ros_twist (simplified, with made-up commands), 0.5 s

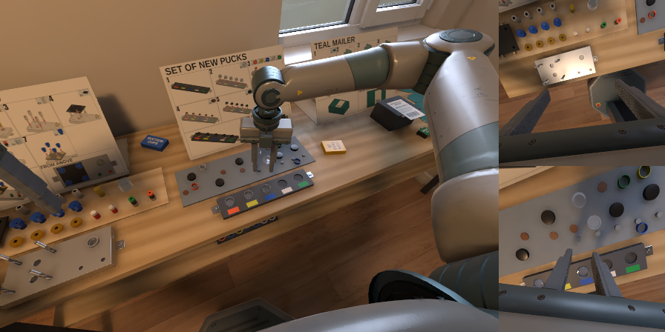R 519 -187 817, -1 0 -100, -34 -94 0, 38. L 389 296 1015, 0 0 -100, 0 -100 0, 128. Camera 128 -22 1313, 62 -19 -76, -29 -96 0

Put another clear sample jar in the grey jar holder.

right_twist: {linear: {x: 0.157, y: -0.023, z: -0.016}, angular: {x: 0.00, y: 0.00, z: 0.00}}
right_gripper: {position: 0.038}
left_twist: {linear: {x: 0.001, y: 0.000, z: 0.000}, angular: {x: 0.00, y: 0.00, z: 0.00}}
left_gripper: {position: 0.128}
